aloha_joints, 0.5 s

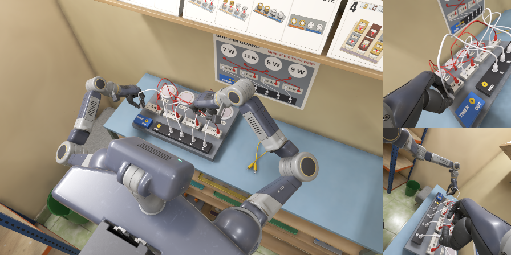R joints 13 88 -55 84 97 -84 -18, 433 76 297, 0 10 -100, 2 100 10, 10, tips 17 30 107, 18 65 108, 6 44 74, -10 40 66, -22 39 59. L joints 83 68 -67 74 95 -78 -34, 475 448 116, -2 -23 -97, -92 38 -7, 1, tips 14 -38 124, 25 -56 127, 6 -52 124, -10 -43 56, -22 -41 51. Torso joints 526. Base. Camera -108 -265 1202, 44 33 -83, 48 -87 -9
[1.443, 1.183, -1.169, 1.297, 1.667, -1.364, -0.595, 0.01, 0.014, -0.038, 0.124, 0.025, -0.056, 0.127, 0.006, -0.052, 0.124, -0.010, -0.043, 0.056, -0.022, -0.041, 0.051, 0.233, 1.529, -0.964, 1.468, 1.694, -1.459, -0.308, 0.10, 0.017, 0.030, 0.107, 0.018, 0.065, 0.108, 0.006, 0.044, 0.074, -0.010, 0.040, 0.066, -0.022, 0.039, 0.059, 0.526, 0.000, 0.000, 0.000]

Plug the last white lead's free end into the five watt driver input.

[1.287, 1.203, -1.168, 1.113, 1.661, -1.297, -0.644, 0.00, 0.018, -0.051, 0.120, 0.021, -0.041, 0.121, 0.006, -0.052, 0.124, -0.010, -0.043, 0.056, -0.021, -0.041, 0.051, 0.551, 1.269, -1.057, 1.421, 1.641, -1.526, -0.756, 0.11, 0.017, 0.027, 0.106, 0.018, 0.062, 0.108, 0.006, 0.044, 0.075, -0.010, 0.040, 0.067, -0.021, 0.039, 0.060, 0.526, 0.000, 0.000, 0.000]
